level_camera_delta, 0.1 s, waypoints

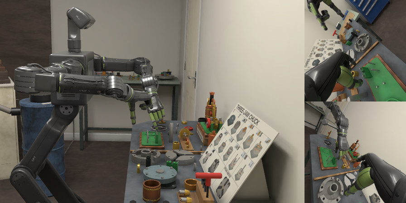R -30 335 1327, 26 91 31, 60 -41 68, 70, tips 15 -12 123, 15 103 124, 6 44 75, -10 40 66, -21 39 60. L 30 440 1525, 27 96 1, -3 0 100, 35, tips 15 -13 125, 15 -81 126, 6 -43 74, -10 -40 66, -21 -39 60. Base. Camera 546, 1 21 98, 100 -3 0

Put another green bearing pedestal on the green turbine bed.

R511494489497514505481t500511502i500484501m500499500r500500501l500500500 L496475520500499499499t500501500i500500500m500500500r500500500l500500500 B500500500
